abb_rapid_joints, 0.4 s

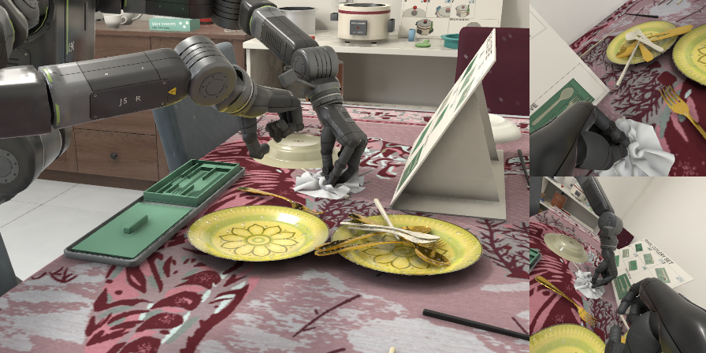R joints 34 74 -31 114 102 -41 -32, 459 -255 888, 21 27 -94, 57 74 34, 8, tips 18 31 107, 18 64 108, 6 43 74, -10 40 66, -21 39 60. L joints 90 12 -107 70 89 -38 24, 564 -57 771, -20 -10 -97, -77 63 9, 0, tips 15 -41 125, 24 -50 126, 3 -46 125, -10 -43 56, -22 -42 51. Torso joints 227. Base. Camera 479 -1302 1197, -3 95 -32, 100 3 -1
T_ROB_R: MoveAbsJ [33.9,74.1,-31.4,114.4,102.3,-41.2,-31.9], vmax, fine, tool0;
T_ROB_R: g_MoveTo 7.8;
T_ROB_R: Set_thumb [17.6,30.7,106.7];
T_ROB_R: Set_index [17.6,63.8,107.7];
T_ROB_R: Set_middle [6.4,43.3,74.0];
T_ROB_R: Set_ring [-9.9,40.4,66.0];
T_ROB_R: Set_little [-21.2,39.0,59.6];
T_ROB_L: MoveAbsJ [90.4,12.2,-106.7,69.6,89.5,-37.9,24.3], vmax, fine, tool0;
T_ROB_L: g_MoveTo 0.0;
T_ROB_L: Set_thumb [14.7,-41.0,125.0];
T_ROB_L: Set_index [24.4,-50.0,125.7];
T_ROB_L: Set_middle [3.1,-46.2,125.0];
T_ROB_L: Set_ring [-10.4,-42.6,56.1];
T_ROB_L: Set_little [-21.9,-42.0,50.9];
Set_torso [227.3];
Set_base [0.0,0.0,0.0];

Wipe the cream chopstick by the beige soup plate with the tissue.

T_ROB_R: MoveAbsJ [35.1,74.5,-33.1,114.3,102.8,-40.6,-32.2], vmax, fine, tool0;
T_ROB_R: g_MoveTo 7.6;
T_ROB_R: Set_thumb [17.4,30.9,107.1];
T_ROB_R: Set_index [17.7,63.4,107.7];
T_ROB_R: Set_middle [6.2,43.4,73.9];
T_ROB_R: Set_ring [-10.0,39.8,65.7];
T_ROB_R: Set_little [-21.3,39.4,59.2];
T_ROB_L: MoveAbsJ [91.1,18.3,-108.3,77.2,87.1,-36.5,26.7], vmax, fine, tool0;
T_ROB_L: Set_thumb [17.2,-60.3,117.5];
T_ROB_L: Set_index [21.2,-41.2,122.2];
T_ROB_L: Set_middle [4.8,-39.2,121.0];
T_ROB_L: Set_ring [-10.1,-42.2,56.2];
T_ROB_L: Set_little [-21.4,-41.7,50.4];
Set_base [0.0,-0.1,0.0];
